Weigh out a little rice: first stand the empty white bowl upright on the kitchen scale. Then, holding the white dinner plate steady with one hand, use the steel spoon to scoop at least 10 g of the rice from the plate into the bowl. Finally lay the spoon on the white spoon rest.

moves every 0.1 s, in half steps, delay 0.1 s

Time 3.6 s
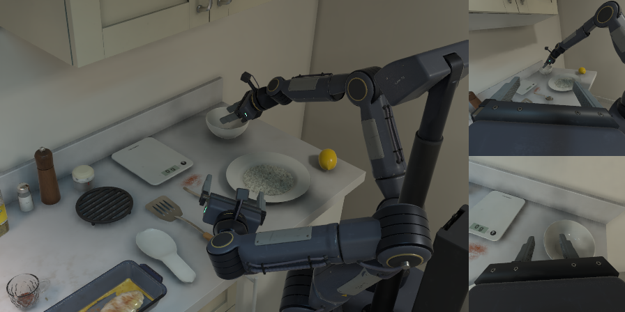C534 R504737650430561537535484592050e595668578 L510694501506507600595529492110e580663430

R484542509
R482550511
R482550509
R484542507
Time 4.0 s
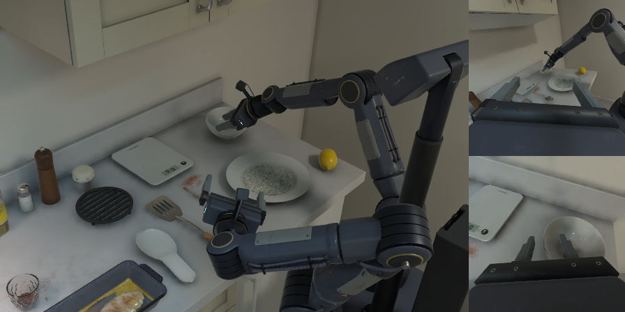C534 R500747653430562537535484592050e591674584 L510694502506507600595529492110e580663430

R489534506
R493526505
R496514501
hold
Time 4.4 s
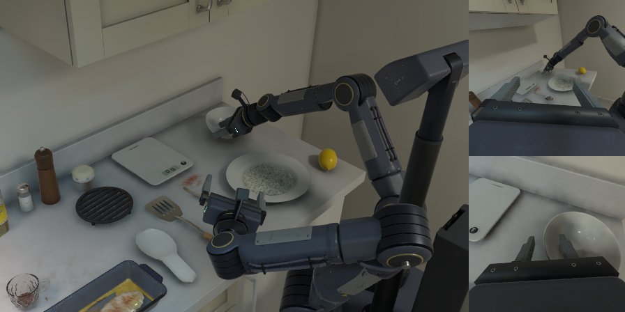C534 R498754654430561537535484592050e589677587 L510694501506507600595529492110e580663430

hold
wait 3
R502496498
hold
R503496496
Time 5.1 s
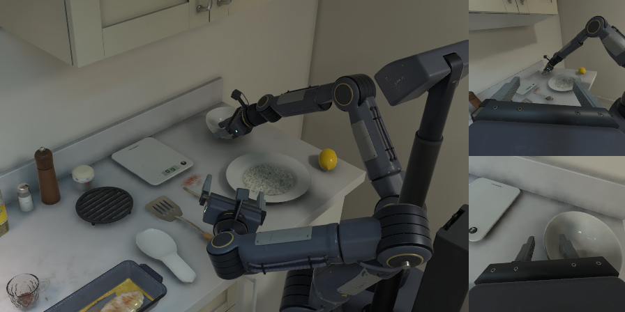C534 R498753654430561537535484592050e589677587 L510694501506507600595529492110e580663430

hold
hold
R502498500500500500460
R502498500500500500460
R500498498500500500460
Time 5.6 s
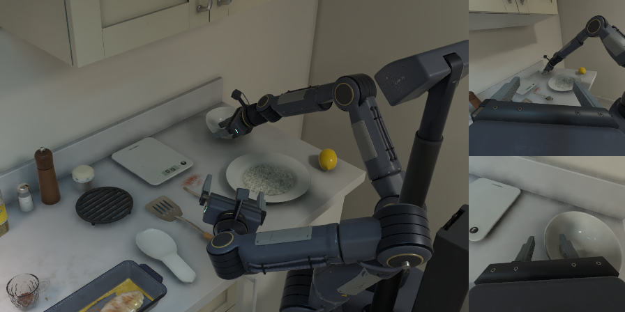C534 R498753654430561537535484592050e589677587 L510694501506507600595529492110e580663430

R500498498
R502498498500500500460
R502498500500500500472
hold
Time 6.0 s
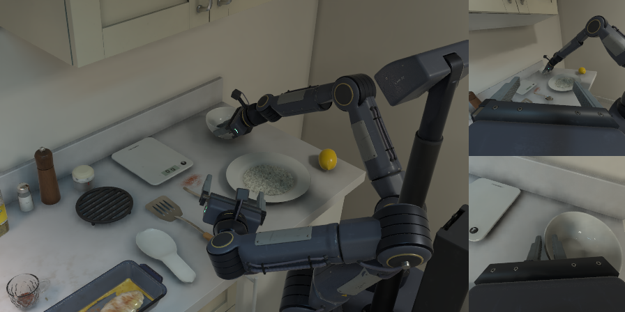C534 R498753654430562537535484592011e589677587 L510694501506507600595529492110e580663430

hold
R502498498
hold
hold
hold
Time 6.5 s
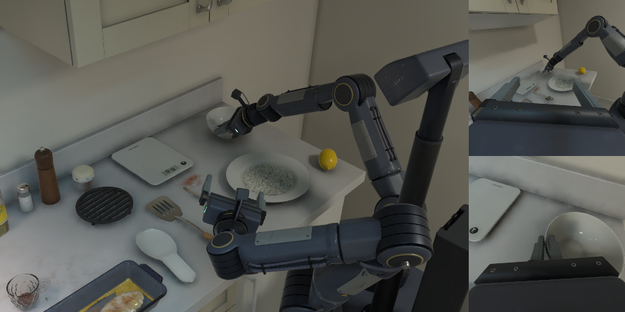C534 R498753654430562537535485592010e589677587 L510694501506507600595529492110e580663430

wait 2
R502482498
R500464498
R493440493502498500500
R481434480502496500500
R457450458504490501500
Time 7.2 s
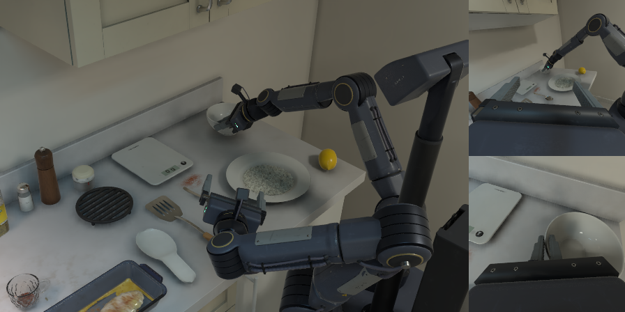C534 R497745653430562536534485593010e588673581 L511694502506507600595529492110e580663430

R434478439502486498500
R423494431502484498500
R420496427502482500500
R425496430502482502500
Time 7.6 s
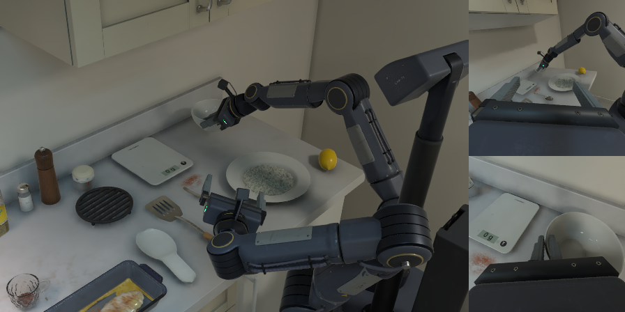C534 R482741640427562528524485596010e580675576 L510694501506507600595529492110e580663430

R424498427502482500500
R425498432502484500500
R421498429502484500500
R423498429502482500500
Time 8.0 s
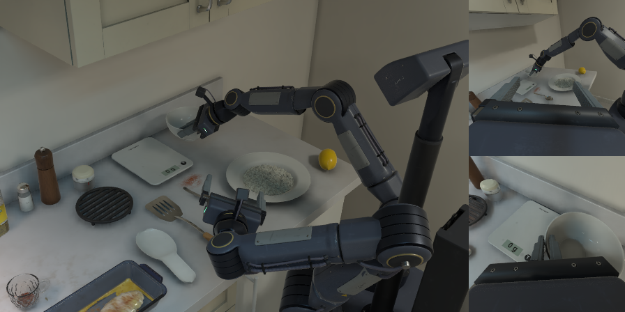C534 R465741626424562519512485598010e570679572 L510694501506507600595529492110e580663430

R427498430502482500500
R434498437502486502500
R444502447502488502500
R464510465502492500500
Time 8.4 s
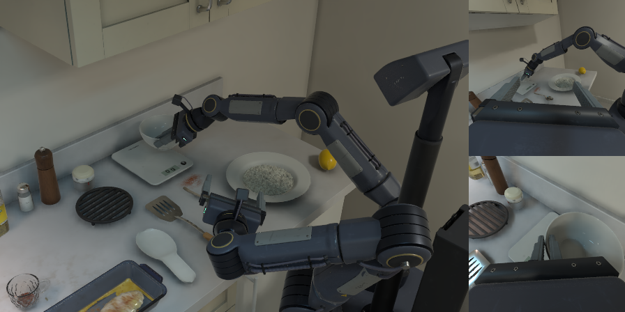C534 R450742612422562510500485599010e561686569 L510694501506507600595529492110e580663430

R479514480502494500500
R493510493
hold
hold
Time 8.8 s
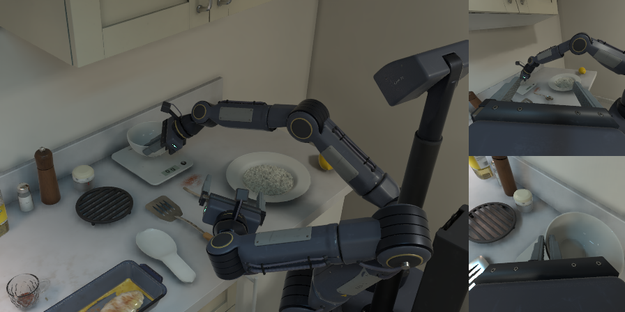C534 R445745608422562507496485599010e558689568 L510694501506507600595529492110e580663430

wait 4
R504494501
hold
hold
hold
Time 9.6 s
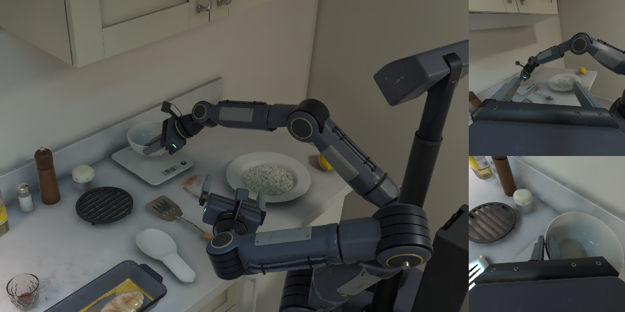C534 R445745608422562507496485599010e558689568 L510694501506507600595529492110e580663430

R503494496501500504500
R501492494503500509500
R501494492500500510500
R501498492500500510500
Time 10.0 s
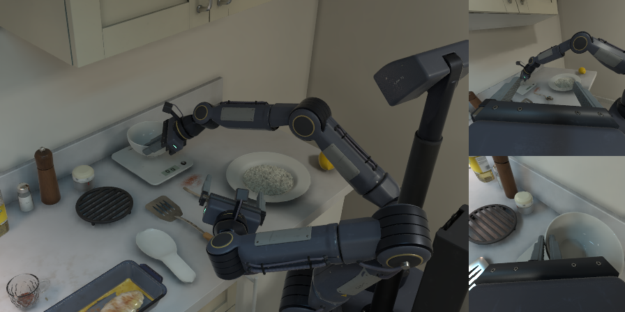C534 R445744607419558507497485599010e560688570 L510694501506507600595529492110e580663430

R501504494501500508500
R502508498
R502508498
hold
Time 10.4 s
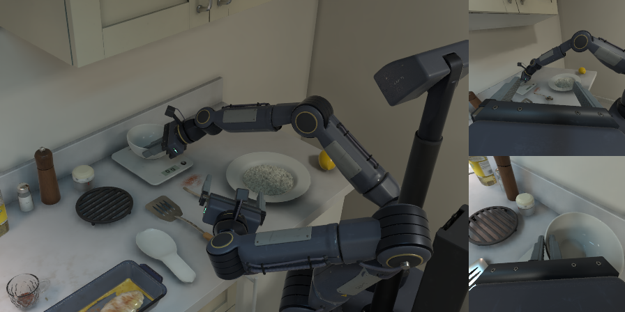C534 R445746606417555506498485599010e561688572 L510694501506507600595529492110e580663430

hold
hold
R502496500500500500520
hold
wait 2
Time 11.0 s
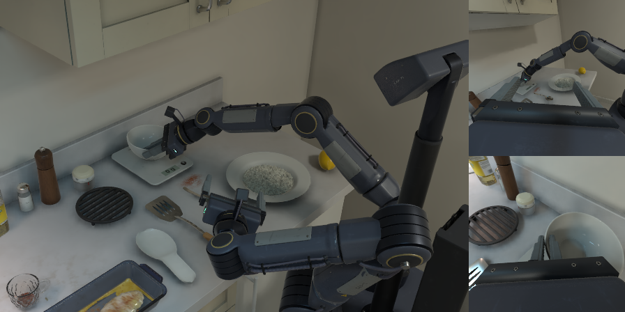C534 R445746606417556506497486599012e561688572 L510694501506507600595529492110e580663430

hold
hold
hold
hold
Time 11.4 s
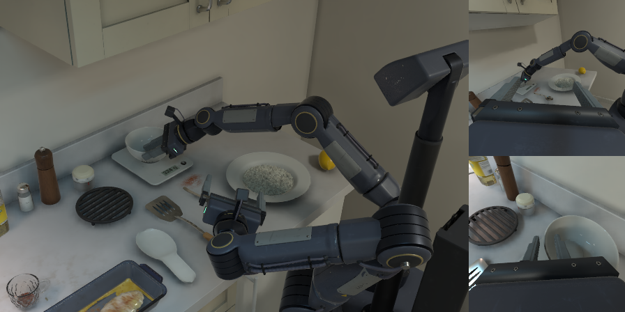C534 R445746606417555506498485599030e561688572 L510694501506507600595529492110e580663430

hold
hold
R502494498 L502494498
R502484498e502486502 L502482498e500484500
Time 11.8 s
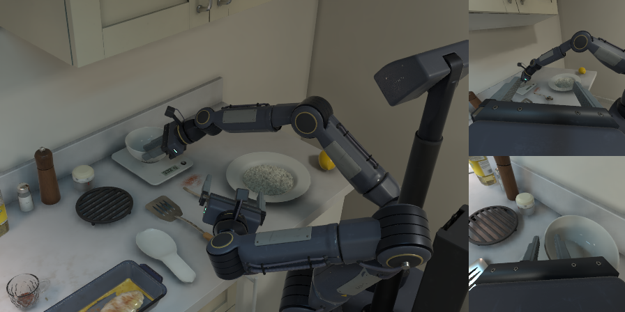C534 R445746606417556506498485599030e561688572 L510694501506507600595529492110e580663430

R502466500e501468504 L504468499e498466500
R502452500e500456502 L504456501e500456500
R502446498e501454496 L502446500e502458500
R502448500e501456496 L502446498e502460500
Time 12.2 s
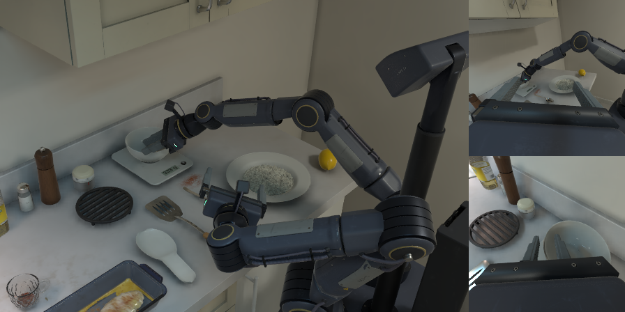C534 R445738606417556506498485599030e561680572 L510686501506507600595529492110e580655430

R502454500e500458498 L504454499e500460500
R502456500e500458500 L504458501e498458500
R502456498e500458500 L502458500e498456500
R502458498e500458500 L502458498e498458500
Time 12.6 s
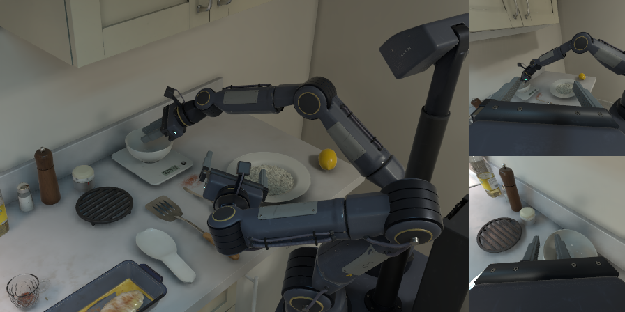C534 R444728606417556506498485599030e561670571 L510676501506507600595529492110e580646430

R502464500e500460502 L502464498e496456501
R502478500e499470506 L504478501e494462501
Re499488504 Le496482501
hold
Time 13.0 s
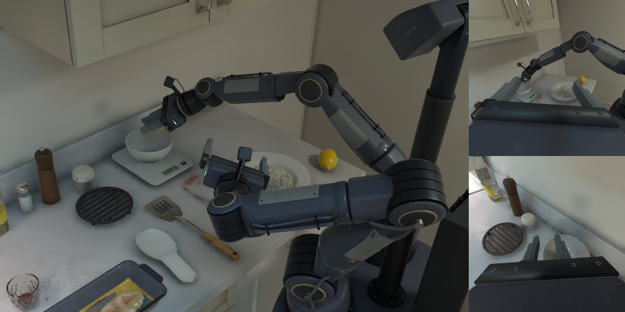C534 R444722606417556506498485599030e561664572 L510670501506507600595529492110e580638430

L502498498
R504494499
hold
R512498502498502500500 L500500500498502502460
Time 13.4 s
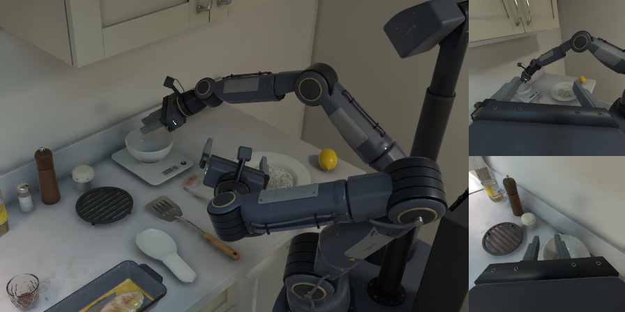C534 R445722606417555506498485599030e561664572 L510670501506507600595529492110e580639430

R527502507494502497500 L497504504495506503460
R549504511489504492500 L492508509491512506460
R566508516484504489500 L488514512486518510500
R582510519478506486500 L483518513482522511460
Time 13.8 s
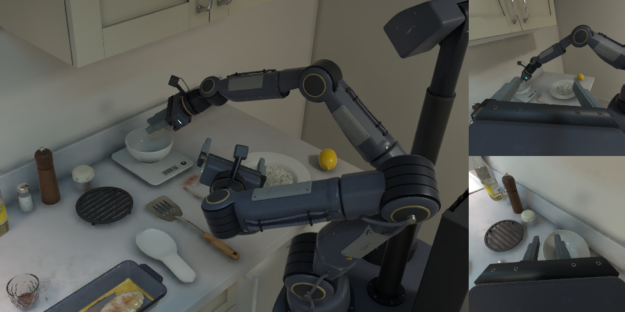C534 R452723608419559505499491600030e566660574 L509671503512513599593532485096e572636430

R597514524475506483500 L481522517479526513460
R605514525473508481500 L480524519481528515460
R607514525473508481500 L480524521481528517472
R608514524473508483500 L480526521481528517500
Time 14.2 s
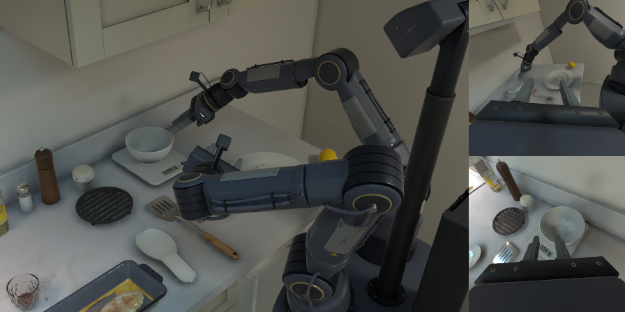C534 R472726613427568497505509599030e577653577 L504677506529528592585537462039e556633432

R606512523473506483500 L482526523481528515500
R606512523473506483500 L481528525483528515500
R606512523471508482500 L479530525483530517500
R606512523471508482500 L479530527485530518500
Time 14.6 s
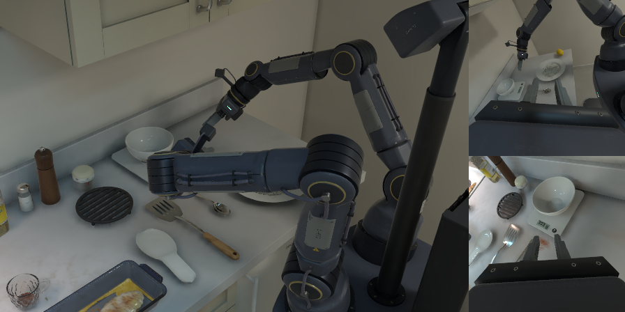C534 R494729617435575486512528595030e587649580 L499683512543544579569540440032e541632436

R604512523470506484500 L479530529485528518500
R608512524470506484500 L480532533485530518500
R606512523472506485500 L479532535487530518500
R606510523472506485500 L479534535487530518500
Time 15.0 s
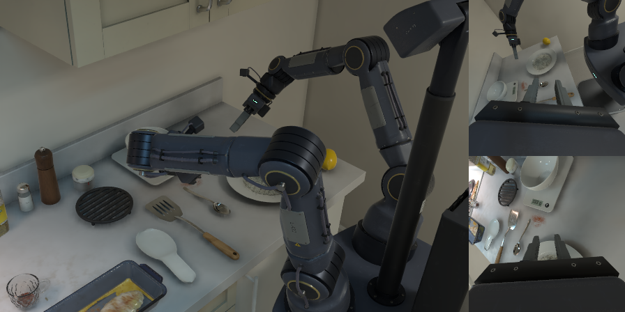C534 R516732622442577473522546586030e595649585 L494690519552558562548540422032e526634443

R606510523470508484500 L481534537487530518500
R606510523470508486500 L482534542489530518500
R604510521470506486500 L484536544489530518500
R598518520470506486500 L484538546489530518500
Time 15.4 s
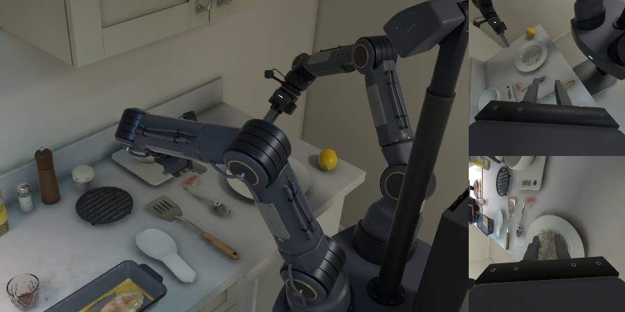C534 R539734627448575460532561573030e601651590 L490697527556571543523537410032e513638453

R592534519472506489500 L485538548489530518500
R580546517475506489500 L487538550491532519500
R565550514479506492500 L489538551491532519500
R547546509485504493500 L490540553491530519500
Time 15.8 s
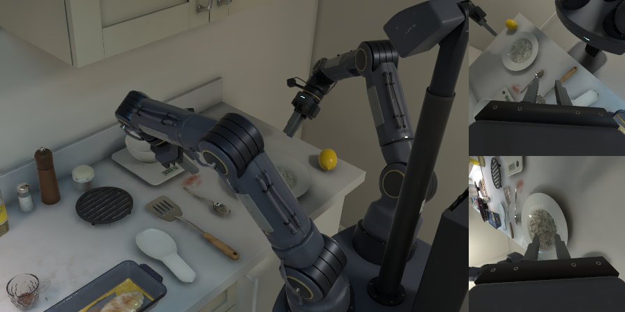C534 R557742631452570448540571558030e603659599 L487706538554581524496531405032e504643467

R534536504489502496500 L492542557491532519500
R520520502492500497500 L495542560493530517500
L499546561493532519500
R502500498500500500500 L503546562493532519500
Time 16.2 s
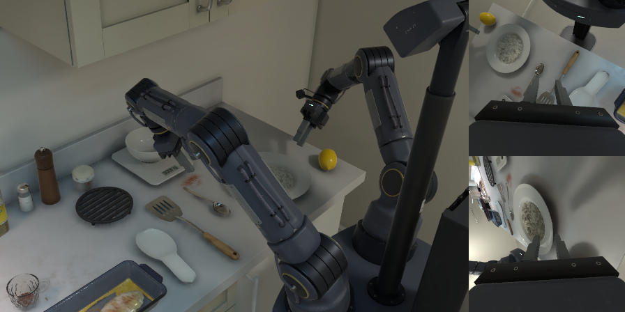C534 R564749632453567443543574551030e603664602 L485715552546589506470522407032e500650485

L505546562493530519500
L507548564493530519500
L511550565493530519500
L515554564493530519500
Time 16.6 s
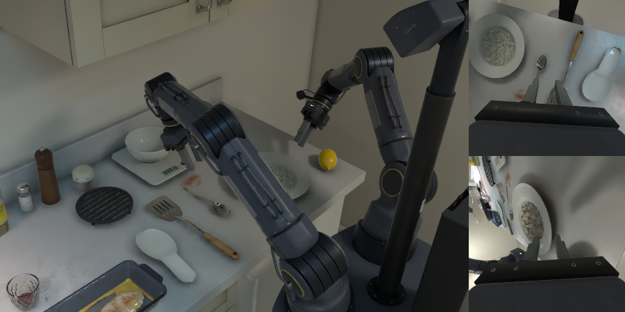C534 R564749632452567443543574551030e604664602 L487726566533594491446511416032e502659503

L519560562494528519500
L516568546496522513500
L508576522499512508500
R499498496 L500570502
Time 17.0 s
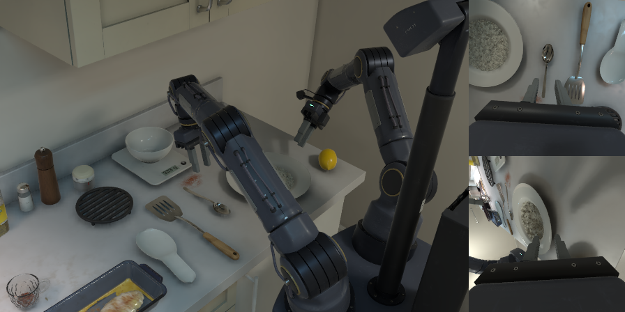C534 R564749632452567443543574551030e603664602 L490740578519596482431500427032e505669516

L499550496
L501530496
hold
hold
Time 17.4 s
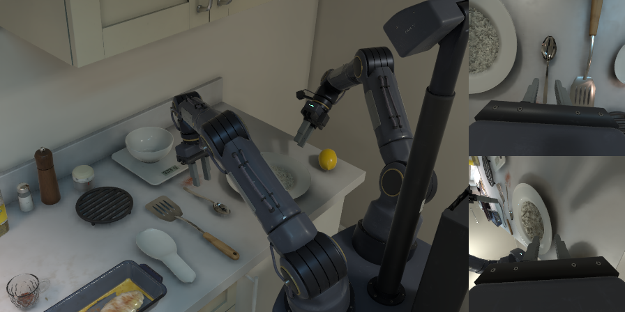C534 R564749632452567443543574551030e603664602 L490750578519597482431500428032e504671517

hold
hold
hold
R499498494 L501498494
R497498493
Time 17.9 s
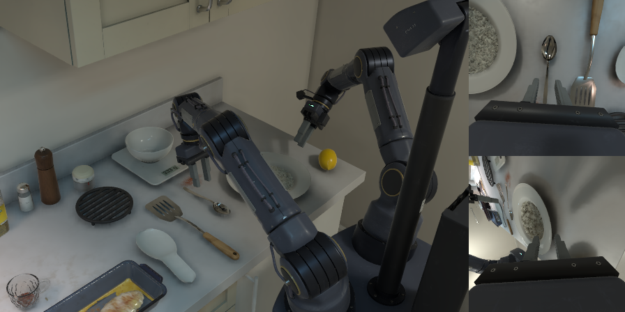C534 R564749632452567443543574551030e603664602 L490750578519597482431500428032e504671517

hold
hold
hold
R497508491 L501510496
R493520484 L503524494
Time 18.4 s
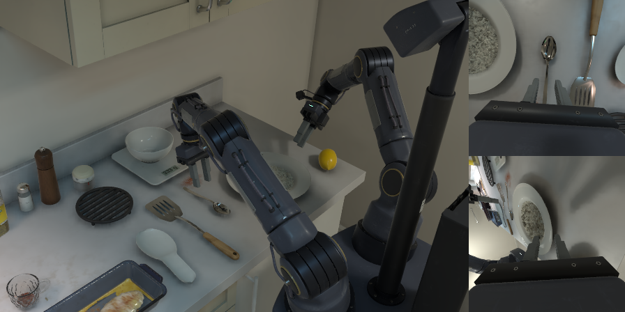C534 R563749632452567443543574551030e603664602 L490750578519597482431500427032e504671517

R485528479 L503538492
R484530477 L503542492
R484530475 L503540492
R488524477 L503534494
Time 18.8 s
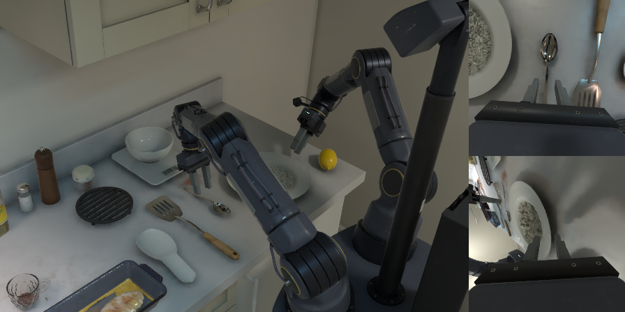C534 R560756628452567443543574551030e601665603 L491759577519597482431500428032e503673518

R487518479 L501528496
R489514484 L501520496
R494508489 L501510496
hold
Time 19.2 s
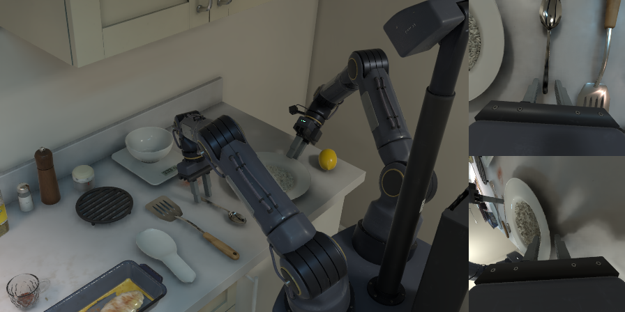C534 R558760624452567443543574551030e600666603 L491764577519597482431500427032e503675519

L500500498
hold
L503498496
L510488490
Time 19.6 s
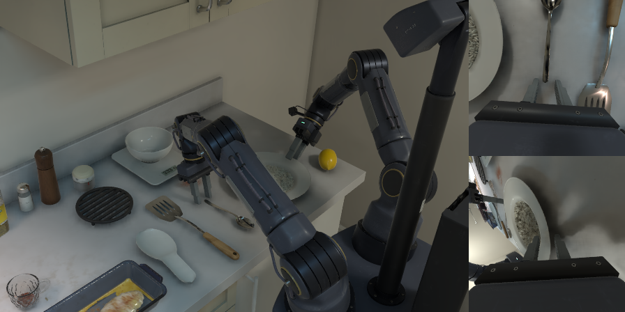C534 R558760624452567443543574551030e600666603 L491765577519597482431500427032e503675519

L520480479
L534480470
L544482461
L546490458
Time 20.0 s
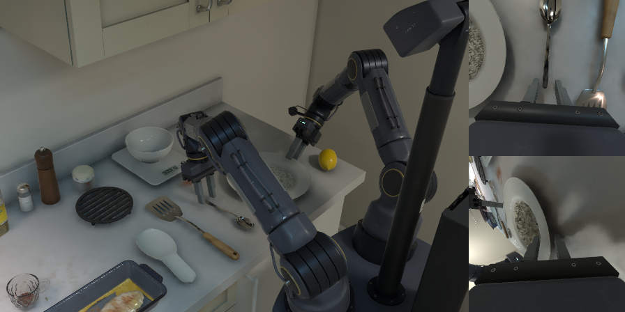C534 R558760624452567443543574551030e600666603 L496761572519597482431500428032e504667514

L546496460
L536506468
L527512474
L518516481e495502495
